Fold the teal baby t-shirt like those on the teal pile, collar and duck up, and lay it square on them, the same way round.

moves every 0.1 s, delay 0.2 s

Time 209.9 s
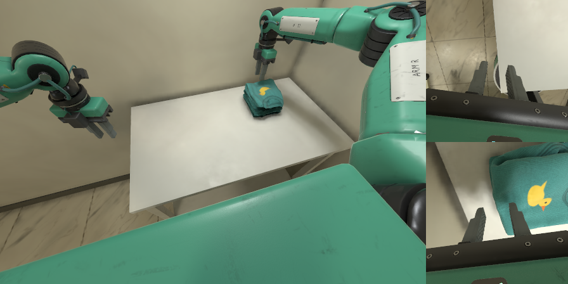C555 R556605420502600493528493404038e601534344 L419592322500600500600500503030e350543259

R505474482
R506474481501500501500
R506477480e515489487
R506481480501500501500e514490487
R505484481
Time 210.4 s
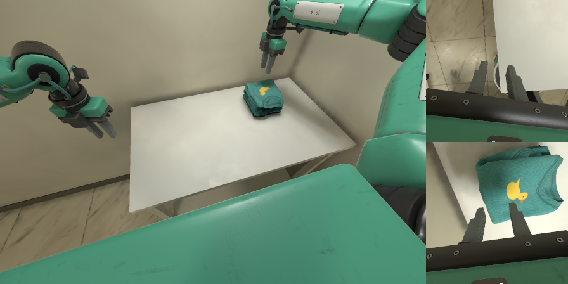C555 R559593412501600496528496404038e610528338 L419592322500600500600500503030e350543259

R505487482501500500500
R504490484502500500500
R504491486
R503492488501500501500
R502494490
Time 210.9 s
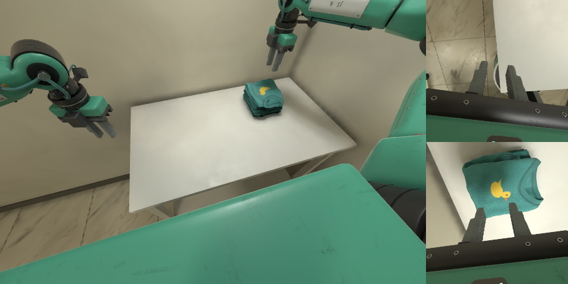C555 R561585404500600499528499404038e618524330 L419592322500600500600500503030e350542259

R501497493
hold
hold
hold
R502501500501500500510
R505503501501500500519
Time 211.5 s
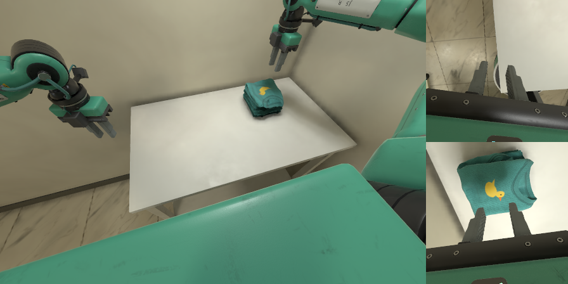C555 R562584401500600500528500404038e622524328 L419592322500600500600500503030e350542259

R507505502
R507506503500500500509
R507508504
R508509504500500500510
R508509504
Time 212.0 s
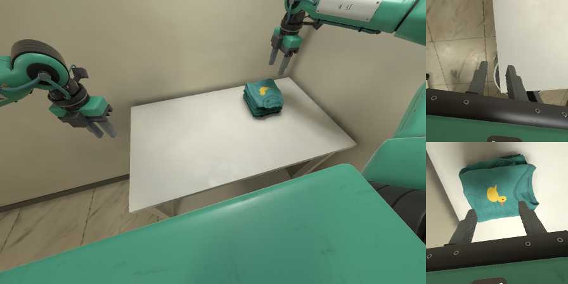C555 R565587402499600500528500404066e623526328 L419592322500600500600500503030e350542259

R508510503
R507512503
R505514503
R504514503
R503514502
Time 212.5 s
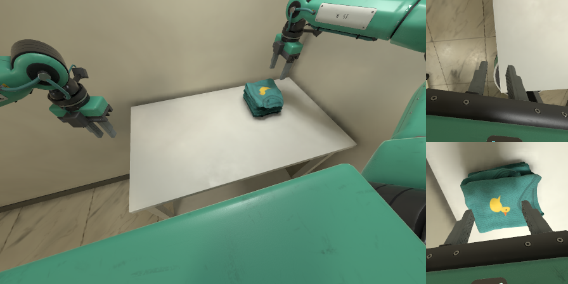C555 R569593405499600500528500404076e623528328 L419592322500600500600500503030e350542259

R503513501500500499500
R503511501
R502510501
R501508500
R500504499
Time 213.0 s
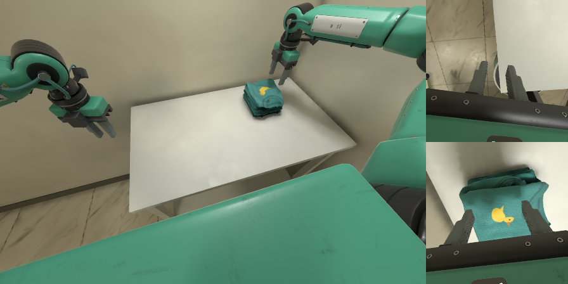C555 R571600406500600500528500404076e623531329 L419592322500600500600500503030e350542259

hold
R500499499
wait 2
R499501499
R498503500
R498504501
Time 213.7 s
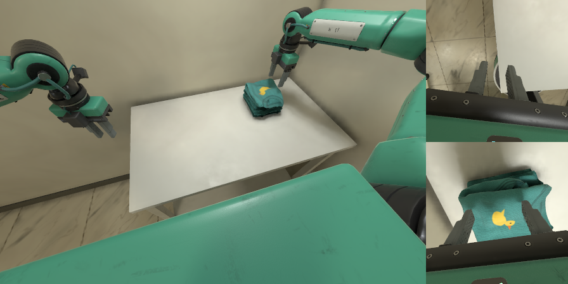C555 R571602406500600500528500404076e623532329 L419592322500600500600500503030e350542259

R498504501
R498504500e495499504
R499504500e496499503
R500504499e497500503
R500506499500499500500
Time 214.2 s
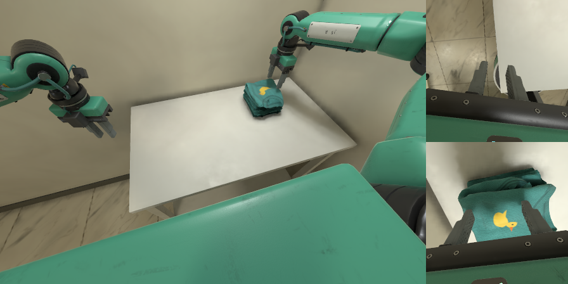C555 R570605407500600500528500404076e622532330 L419592322500600500600500503030e350542259

R500505499
R500504499
R500504499
R500505499
R500505499
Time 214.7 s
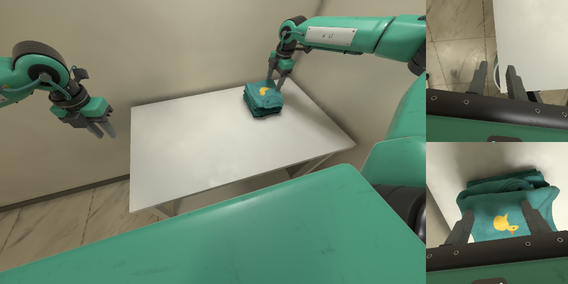C555 R570608407500600500529500404076e622533331 L419592322500600500600500503030e350543259

R500505499
R500505499
R499504499
R499504499e499507502
R500505499e500509502
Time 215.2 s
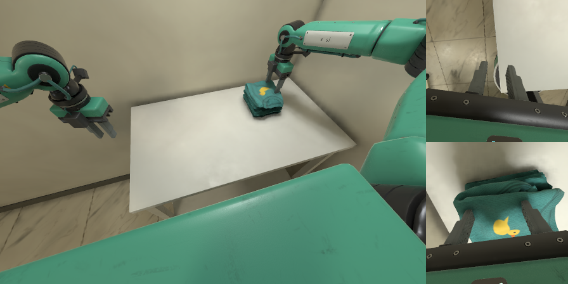C555 R570612407500600500529500404076e622535331 L419592322500600500600500503030e350543259

R501506499e500509502
R500504499e499506502
R499505498
R499505499
R500505499
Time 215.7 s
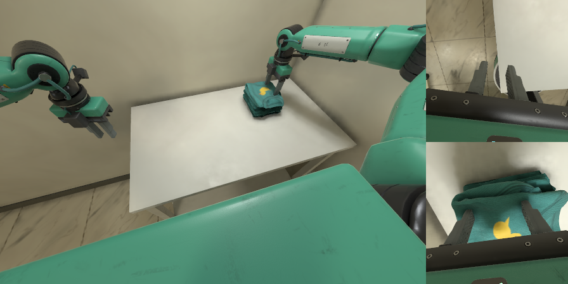C555 R570614407500600500529500404076e622538332 L419592322500600500600500503030e350543259

R500499499
hold
hold
hold
hold
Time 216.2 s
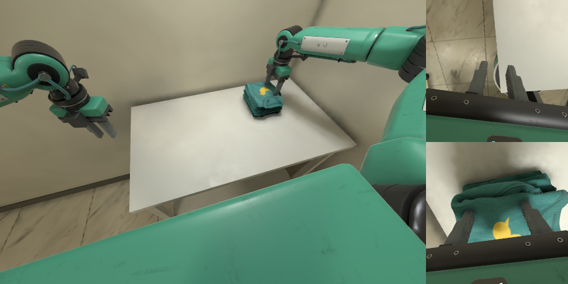C555 R570615407500600500529500404076e622538332 L419592322500600500600500503030e350543260

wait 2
R500497499
R500493499
R500490499
R500488499
R500485498
R500482497
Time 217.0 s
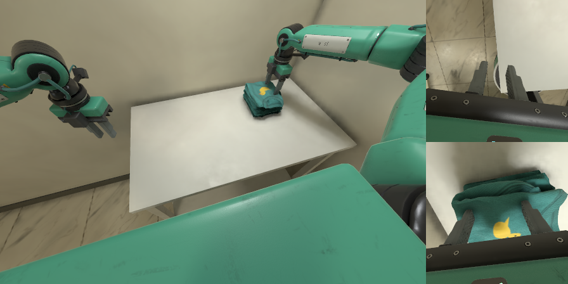C555 R570613407500600500529500404076e622537331 L419592322500600500600500503030e350543259

R500479497
R500476496500501500500
R500474495
R500471494
R500471493
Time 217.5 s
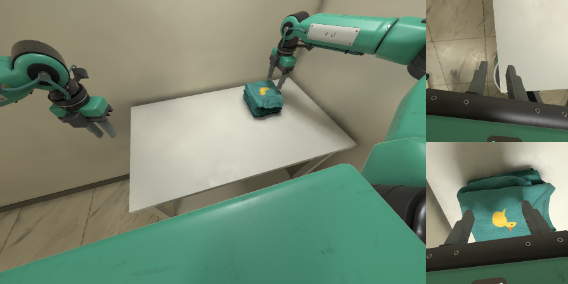C555 R570604406500600500528500404076e623535330 L419592322500600500600500503030e350542259

R500473493
R500475493e501489495
R500478493e501491496
R500481492e501494497
R500484492500500500500
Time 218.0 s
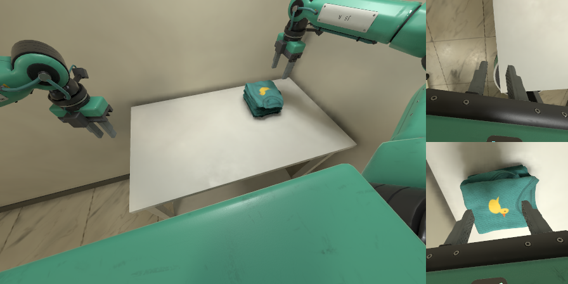C555 R570590404500600500528500404076e625530327 L419592322500600500600500503030e350543259

R500486494
R500488495
R500493496
hold
hold
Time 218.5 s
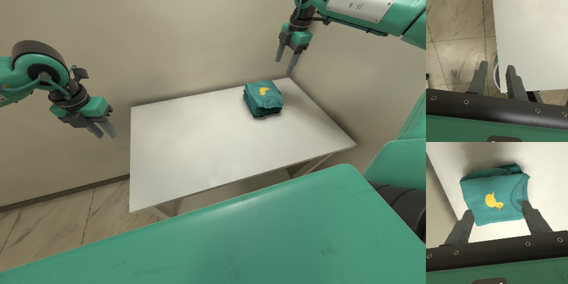C555 R571582401500600500528500404076e627528325 L419592322500600500600500503030e350543259

hold
R497502500500496500503
R495505501500491500506
R493507501500488500500
R492508501500488500503
R491509502500488500500
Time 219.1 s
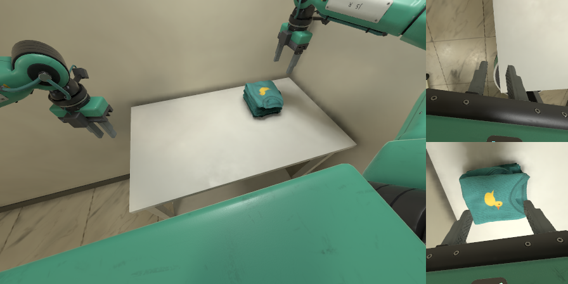C555 R570583401500600500534500406082e626528325 L419592322500600500600500503030e350543259

R491510502500487500503
R490512502500486500500
R490514503501486500500
R489515503501486500500
R489515503500486500500
